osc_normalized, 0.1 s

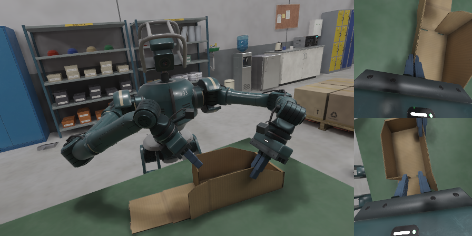R 475 -21 150, 2 57 -82, 100 5 5, 27. L 527 142 92, 2 -58 -82, -100 -3 0, 2. Base. Camera 962 -172 475, -92 21 -34, 25 96 -10

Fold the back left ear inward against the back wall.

[0.145, 0.019, 0.003, 0.013, -0.026, 0.004, 0.60, 0.000, 0.000, 0.000, 0.000, 0.000, 0.000, 1.00, 0.000, 0.000, 0.000]
